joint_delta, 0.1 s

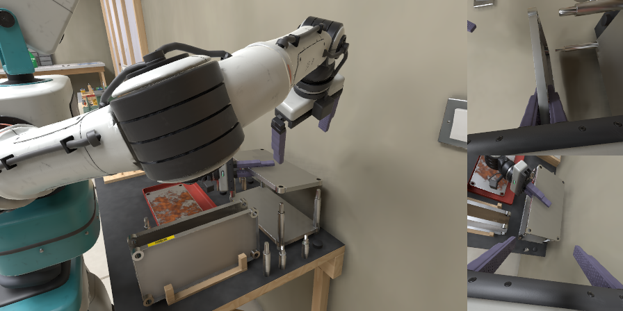R joints 115 49 -103 82 121 -67 -68, 591 -202 360, 31 48 -82, 93 3 36, 128. L joints 37 24 -65 94 -46 -35 0, 639 0 203, 92 -40 0, 0 -1 -100, 14. Torso joints 384. Base. Camera 192 -678 582, 39 84 -38, 89 -44 -5

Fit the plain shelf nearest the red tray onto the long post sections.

R501501500502500500501500 L462468516426282525637486 B500500500
